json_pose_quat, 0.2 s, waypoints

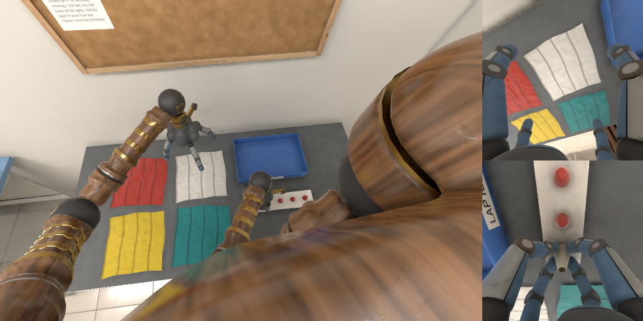R 285 -210 868, 0 -1 -100, -39 92 -1, 26, tips 0 -23 179, 22 0 179, 0 22 179, -23 0 179. L 586 -43 1066, 0 0 -100, 0 -100 0, 195, tips 0 110 179, 110 0 179, 0 -110 179, -110 0 179. Base. Head -28 64. Camera 90 -27 1860, 38 -20 -90, -46 -89 0
{"right": {"position": [0.285, -0.210, 0.868], "rotation": [0.000, -0.199, 0.980, -0.003], "gripper": 0.026, "thumb": [0.000, -0.023, 0.179], "index": [0.022, 0.000, 0.179], "middle": [0.000, 0.022, 0.179], "ring": [-0.023, 0.000, 0.179]}, "left": {"position": [0.586, -0.043, 1.066], "rotation": [0.000, -1.000, 0.000, 0.001], "gripper": 0.195, "thumb": [0.000, 0.110, 0.179], "index": [0.110, 0.000, 0.179], "middle": [0.000, -0.110, 0.179], "ring": [-0.110, 0.000, 0.179]}, "base": [0.000, 0.000, 0.000], "head": [-0.480, 1.119]}

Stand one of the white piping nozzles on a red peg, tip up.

{"right": {"position": [0.285, -0.210, 0.863], "rotation": [-0.001, -0.200, 0.980, 0.000], "gripper": 0.012, "thumb": [0.000, -0.017, 0.176], "index": [0.014, 0.000, 0.174], "middle": [0.000, 0.012, 0.175], "ring": [-0.013, -0.001, 0.174]}, "left": {"position": [0.586, -0.043, 1.067], "rotation": [0.001, -1.000, 0.000, 0.001]}}
